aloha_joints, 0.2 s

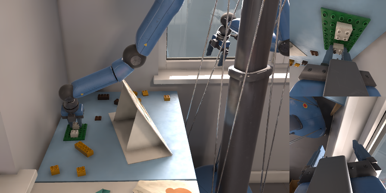R joints -13 -36 143 0 -93 -73, 260 -174 964, 24 6 -97, 97 -7 24, 94. L joints 66 24 45 23 -73 78, 345 601 771, 33 -18 -93, 47 88 0, 31. Torso joints 774. Base. Camera -887 974 1570, 75 -46 -47, -53 -85 -1
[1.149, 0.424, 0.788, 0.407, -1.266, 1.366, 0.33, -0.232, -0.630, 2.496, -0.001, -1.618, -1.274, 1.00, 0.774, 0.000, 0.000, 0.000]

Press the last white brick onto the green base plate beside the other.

[1.147, 0.452, 0.707, 0.411, -1.220, 1.348, 0.22, -0.245, -0.623, 2.495, -0.006, -1.625, -1.261, 1.00, 0.774, 0.000, 0.000, 0.000]
